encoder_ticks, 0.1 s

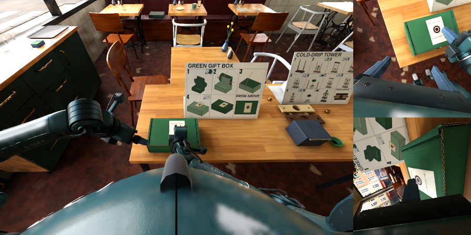R joints 15 12 -61 103 -35 -73 -22, 464 -16 108, 87 -1 -49, -49 2 -87, 0. L joints 46 56 -62 135 -129 82 41, 380 161 195, 35 -19 -92, -49 -87 -1, 108. Torso joints 475. Base. Head 0 50. Camera 106 0 619, 64 0 -77, 0 -100 0
2224,2186,1358,3224,1648,1219,1799,0,2571,2684,1348,3582,578,2976,2516,108,475,0,0,2048,2047,2616

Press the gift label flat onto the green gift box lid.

2286,2153,1412,3171,1806,1194,1714,0,2572,2684,1349,3582,580,2976,2516,108,474,0,0,2048,2047,2616
